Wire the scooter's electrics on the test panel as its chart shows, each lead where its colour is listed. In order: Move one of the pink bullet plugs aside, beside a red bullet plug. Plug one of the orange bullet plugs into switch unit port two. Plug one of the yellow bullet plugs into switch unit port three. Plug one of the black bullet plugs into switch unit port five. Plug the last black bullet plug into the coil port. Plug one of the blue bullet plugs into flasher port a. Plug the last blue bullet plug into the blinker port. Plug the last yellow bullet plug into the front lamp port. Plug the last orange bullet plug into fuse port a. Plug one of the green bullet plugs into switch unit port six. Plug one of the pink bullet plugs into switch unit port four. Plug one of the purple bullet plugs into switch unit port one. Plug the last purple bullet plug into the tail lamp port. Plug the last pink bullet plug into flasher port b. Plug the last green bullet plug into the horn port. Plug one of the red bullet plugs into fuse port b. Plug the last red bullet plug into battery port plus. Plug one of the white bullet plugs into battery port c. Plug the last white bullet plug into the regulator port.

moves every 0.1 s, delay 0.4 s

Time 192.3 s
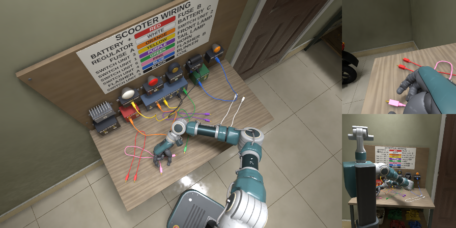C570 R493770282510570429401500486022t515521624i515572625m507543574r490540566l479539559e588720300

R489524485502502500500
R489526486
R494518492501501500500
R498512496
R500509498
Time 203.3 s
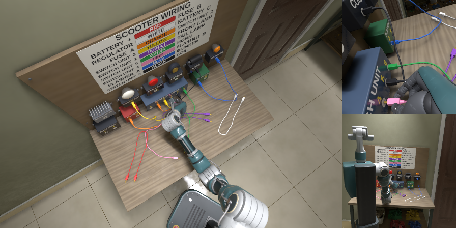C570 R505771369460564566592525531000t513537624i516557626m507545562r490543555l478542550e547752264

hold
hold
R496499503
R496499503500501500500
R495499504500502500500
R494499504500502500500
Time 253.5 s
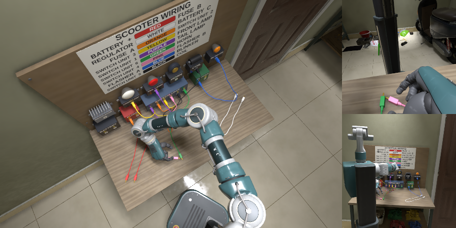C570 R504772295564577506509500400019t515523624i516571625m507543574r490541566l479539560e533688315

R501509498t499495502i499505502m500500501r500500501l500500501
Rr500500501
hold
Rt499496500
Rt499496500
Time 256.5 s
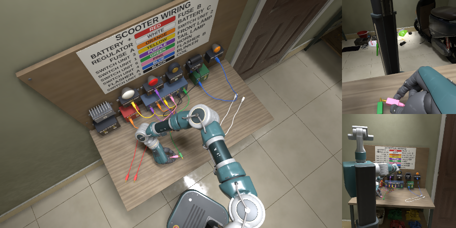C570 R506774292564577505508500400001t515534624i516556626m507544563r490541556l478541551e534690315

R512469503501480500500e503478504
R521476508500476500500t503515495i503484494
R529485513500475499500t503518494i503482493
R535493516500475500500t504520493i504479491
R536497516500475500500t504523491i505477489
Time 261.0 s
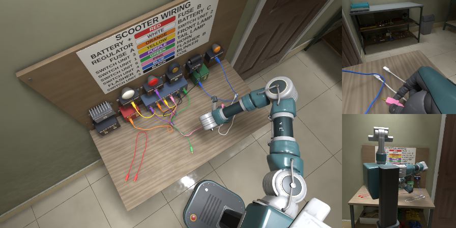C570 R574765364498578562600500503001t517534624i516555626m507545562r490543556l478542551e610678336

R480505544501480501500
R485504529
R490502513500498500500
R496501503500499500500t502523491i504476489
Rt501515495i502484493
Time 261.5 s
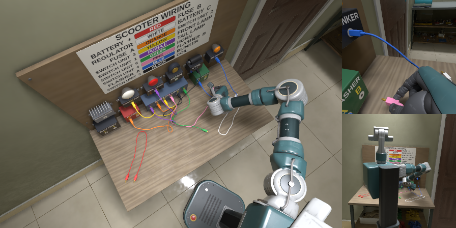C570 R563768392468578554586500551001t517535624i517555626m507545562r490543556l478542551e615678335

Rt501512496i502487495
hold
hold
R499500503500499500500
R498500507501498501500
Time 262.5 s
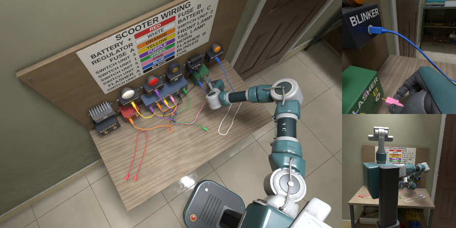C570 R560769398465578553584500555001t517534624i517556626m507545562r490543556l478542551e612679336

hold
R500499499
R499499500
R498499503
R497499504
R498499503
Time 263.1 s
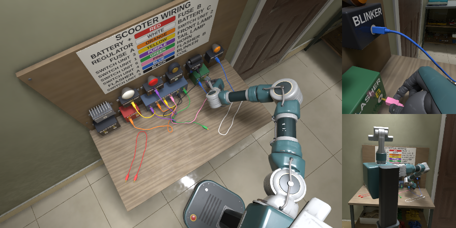C570 R559769399465578553583500556001t517534624i517556626m507545562r490543556l478542551e612679336

Rt501514495i502485494
R499499500t502516495i503483493
Rt502519493i503480491
Rt502523491i504477489
R496499502500501500500t502526490i501474487
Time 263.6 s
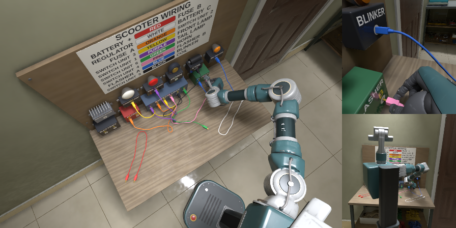C570 R559769401465578552583500556001t516534624i516556626m507545562r490543556l478542551e611679336

R492499503500502500500t503527489i499473486
R491498503500504500500i503474487
R491498503500506501500t506527488e482500504
R493498503e486498503
R494499503e491500502
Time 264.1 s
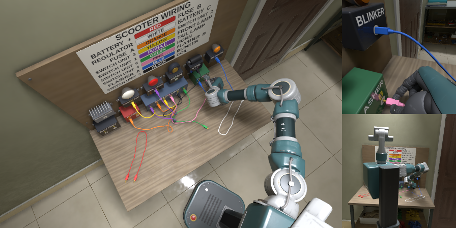C570 R558769401467578553585499553001t515534624i517555625m507545562r490543556l478542551e609680336

Re495502501
hold
hold
R495499503501500500500
R495500504501501500500t507526490
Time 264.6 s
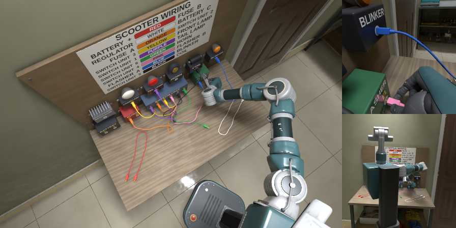C570 R557769402469578555587500549001t515535624i516556626m507545562r490543556l478542551e605679337

R494500505501502501500
R492499505500502501500
hold
hold
R495499502501500501500
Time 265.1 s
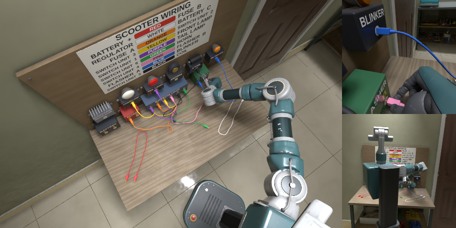C570 R557769402470578556588499548001t514535624i516555626m507545562r490543556l478542551e604680337

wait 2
R497499501t506520492i504480491
R500499500500500500500t502507498i501493498
R500499500t500499500i500501500
Rt500499500i500501500
R499499499t501498500i500501500
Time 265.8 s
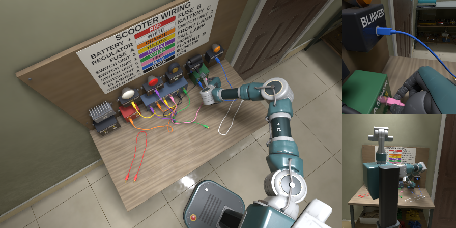C570 R557769402471578556589500546001t515535624i516556626m507545562r490543556l478542551e603680337

R500498497t501498500i500501500
R506492487t500495500i499506499m500500502r500499501l500499501
R513486475t500490500i499512498m500497504r500499502l501497503
R521484459t500489500i499516498m500499504r500498506l500499504
R525487448500501500500t501493500i500510500m500499507r500499504l500499503
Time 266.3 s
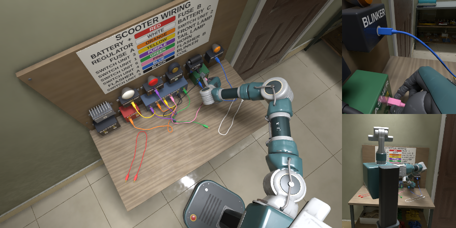C570 R556769403471578556589499546005t515532624i516559626m507546562r490543556l478542551e604679338

R523492445500508500500t500497500i500503501m500500506l500500505
R519497449500517500500m500500506r500498503
R513500456500526500500r500498503l501500504
R509501461500533500500i500499500m499500502r500499503
R506501463500536499500r500500502
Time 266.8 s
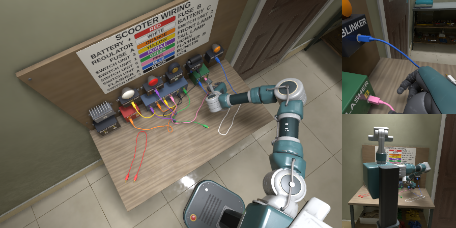C570 R566763383473578557590500543022t515521624i515574625m507543570r490541561l478539555e619677334

R504500463500537499500m500500501e467506507
R501500463499537499500r500501501e467504506
R496500464499538500500r500501501e469506504
R487500467500538500500r500501501
R480499469500538499500
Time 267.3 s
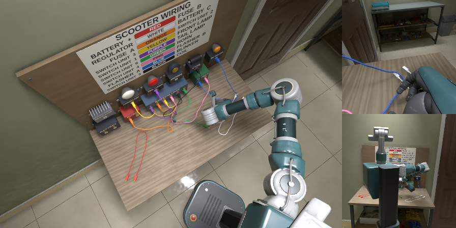C570 R572763363506577563600500490022t515521624i515573625m506543574r490539565l479539559e607680337

R473499475499537499500
R468500480499537500500
R465500484500537500500
R465500487500537500500
R464501492500537500500
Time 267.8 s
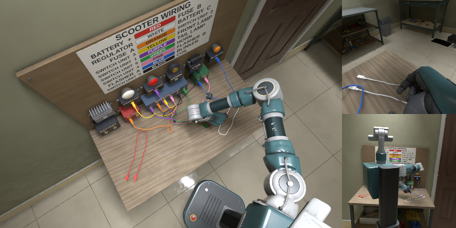C570 R568763348540577550578500437022t515521624i515573625m507543574r490540566l479539559e591684338

R466504497500534500500
R476512500500524500500
R489519500500513501500
R497515499500505501500
R500506499
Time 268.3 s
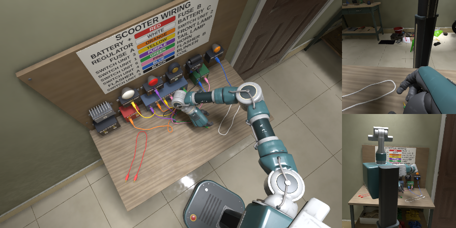C570 R551763341563576516524500403022t515521624i515573625m507543574r490540566l479539559e577690336

hold
hold
R507512492500500500500t500503500i500497500
R512523485t500504499i500496499
R512525486t501511498i501488498m500500498r500500498l500500498
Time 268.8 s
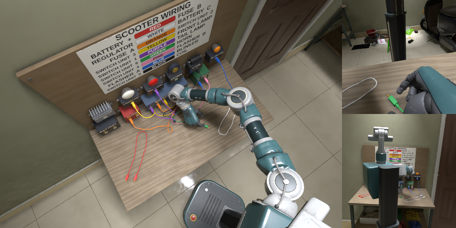C570 R546769341564577505507500400022t515521624i515573625m507543574r490540566l479539559e573694334

R506518491t500501500i500498500m499500500r499500500l500499500
R502512496500501500500t501506499i501493499m500500499r500500499l500500499
R501508497t499495501i499505501m500500501r500500501l500500501
Rm500500501r500500501
R501501499
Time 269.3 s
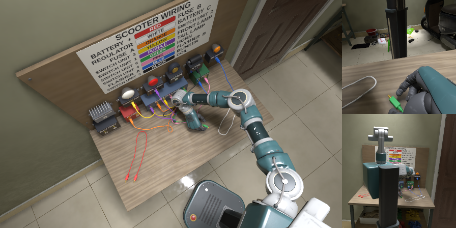C570 R550779337564577504507500400012t515528623i516566625m506543573r490540565l479539559e575697334

Rt499496501
Rt499496501i500503500
Rt499500501i500499500
Rt499503500i500497500
R501502499t499504500
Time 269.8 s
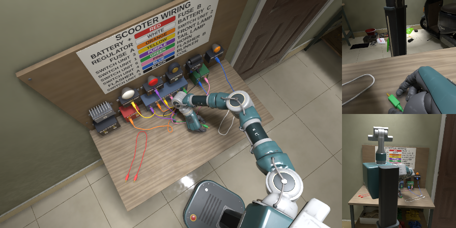C570 R550780336564576504506500400015t516526624i515569625m506543574r490540566l478539559e574699333

Rt499504500i500496500
Rt498504500i499496500
R502502499t498504500i500496500
Rt498504500i500495500
Rt498505500i500494500
R502502499501499500500t498505500i500494500
Rt498506499i500492499
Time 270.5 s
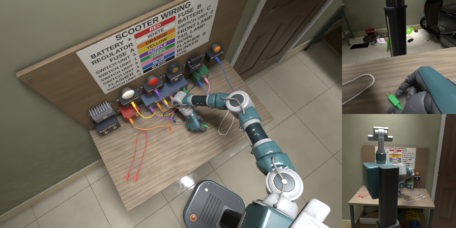C570 R550780336564576504506499400010t517530625i515566626m506543574r490540566l478539559e574699333

Rt499506499i501491499
Rt499502499i500495499
Rt500511496i502487495m500500499r500500499l500500499
R502499500t501521492i503478491m500500497r500500497l501500497
R501495500t502527488i505473487
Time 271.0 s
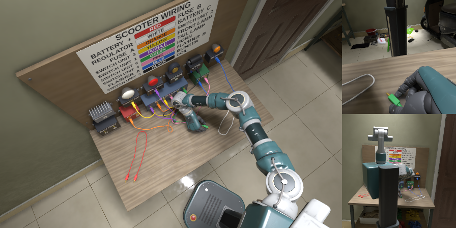C570 R550780336564576504507500400003t516534625i516561627m506543574r490540566l478539559e574699333

R501487499m500500497r500500497l501501497
R501482498t502518493i503483493m500500497r500500497l501501497e506487504
R501485498t503509497i502491497m500500497
Rm500500497r500500497l500500498
Rm500500497r500501497l500500498
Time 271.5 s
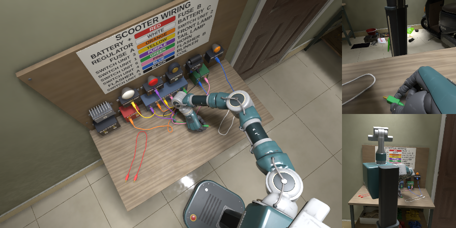C570 R550779337564576505507500400000t515538623i516557625m506544572r490540563l479539557e575697334

Rm500500497l500500498
Rt502509497m500500497r500501498l500501498
Rm500500497r500501498
hold
hold
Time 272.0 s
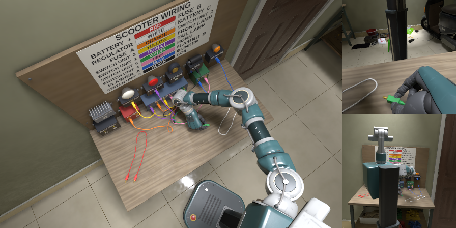C570 R550774337564576505507500400000t516538623i517557625m506544567r490541558l479540553e576695335

Rt502510497m500501499r499501499l500501499
hold
hold
hold
hold
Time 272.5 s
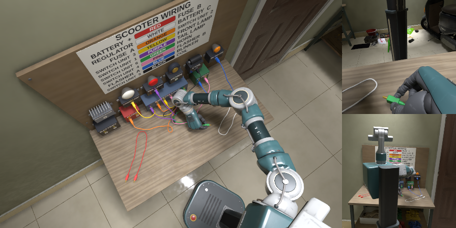C570 R550774337564576505507500400000t516538623i517558625m506544564r490542556l478541551e576695335

hold
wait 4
Rt503511496i501489496r500501500
hold
hold
hold
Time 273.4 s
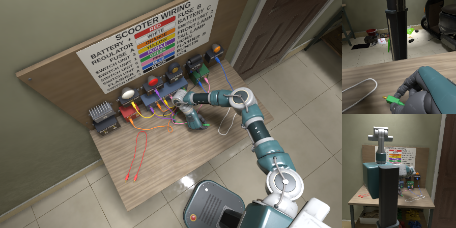C570 R550774337564576505507500400000t516537624i517558626m506545563r490542556l478542551e576695335

hold
hold
hold
hold
hold
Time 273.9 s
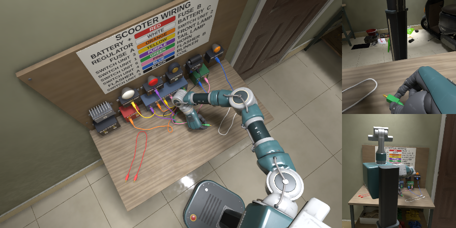C570 R550774337564576505507500400000t518538623i516558625m506545563r490543556l478542551e576695335

hold
Rt500510497
hold
hold
hold
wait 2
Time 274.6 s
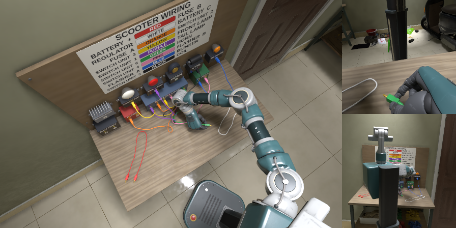C570 R550774337564576505507500400000t518537624i516558625m506545563r490543556l478542551e576695335

hold
hold
hold
hold
hold
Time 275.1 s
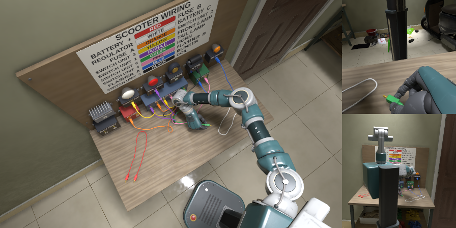C570 R550774337564576505507500400000t517537624i516558625m506545563r490543556l478542551e576695335

hold
hold
hold
hold
hold
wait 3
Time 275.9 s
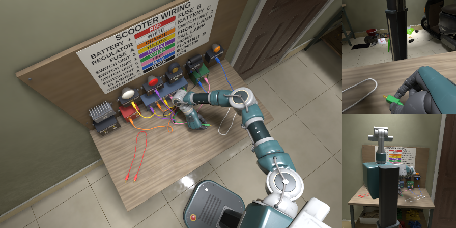C570 R550774337564576505507500400000t517536624i516559625m506545563r490543556l478542551e576695335

hold
hold
hold
hold
hold
hold
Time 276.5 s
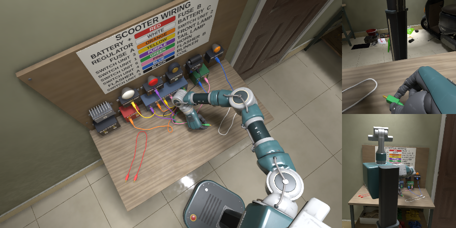C570 R550774337564576505507500400000t517536624i516559625m506545563r490543556l478542551e576695335

hold
hold
hold
hold
hold
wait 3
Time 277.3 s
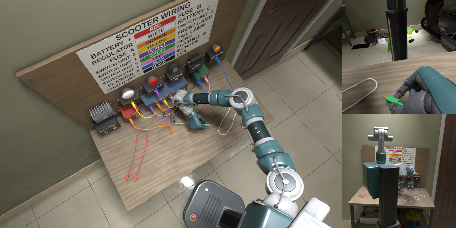C570 R550774337564576505507500400000t517536624i516559625m506545563r490543556l478542551e576695335

hold
hold
hold
hold
hold
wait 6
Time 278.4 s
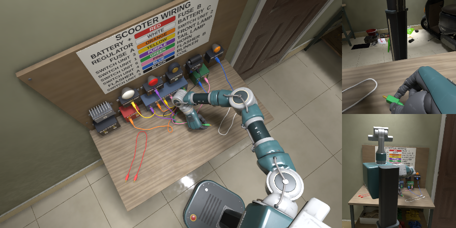C570 R550774337564576505507500400000t517536624i516559625m506545563r490543556l478542551e576695335

hold
hold
hold
hold
hold
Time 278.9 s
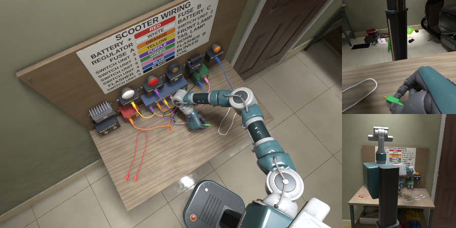C570 R550774337564576505507500400000t517536624i516559625m506545563r490543556l478542551e576695335

hold
hold
hold
hold
hold
hold
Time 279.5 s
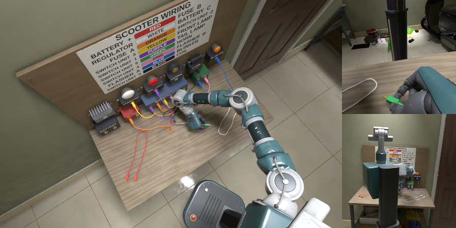C570 R550774337564576505507500400000t517536624i516559625m506545563r490543556l478542551e576695335

hold
hold
hold
hold
hold
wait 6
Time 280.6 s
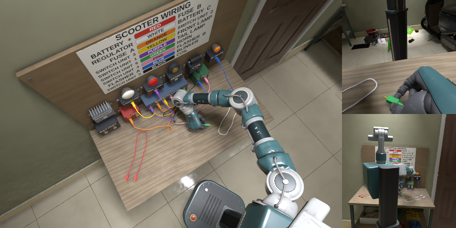C570 R550774337564576505507500400000t517536624i516559625m506545563r490543556l478542551e576695335

hold
hold
hold
hold
hold
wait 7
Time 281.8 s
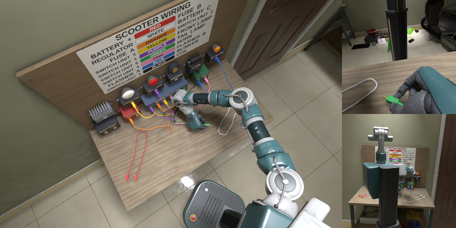C570 R550774337564576505507500400000t517536624i516559625m506545563r490543556l478542551e576695335

hold
hold
hold
hold
hold
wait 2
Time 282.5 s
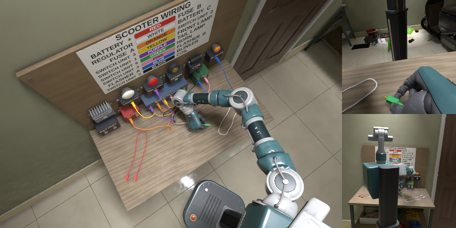C570 R550774337564576505507500400000t517536624i516559625m506545563r490543556l478542551e576695335

hold
hold
hold
hold
hold
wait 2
